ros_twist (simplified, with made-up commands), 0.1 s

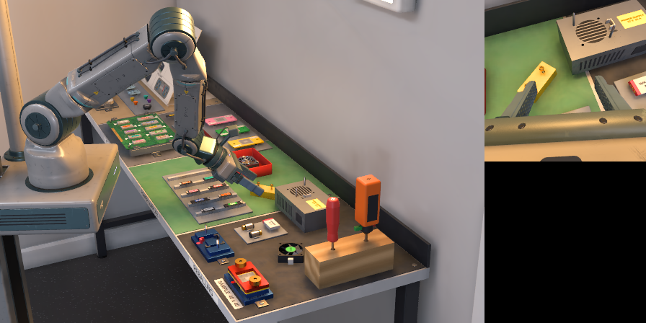R 541 126 67, 74 15 -65, 19 -98 0, 84. Base. Camera 556 -1690 943, -2 91 -41, 100 1 -3

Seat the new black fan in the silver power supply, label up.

twist: {linear: {x: 0.037, y: -0.231, z: -0.001}, angular: {x: 0.00, y: 0.12, z: -0.18}}
gripper: {position: 0.084}
cmd_vel: {linear: {x: 0.000, y: 0.000}, angular: {z: 0.00}}
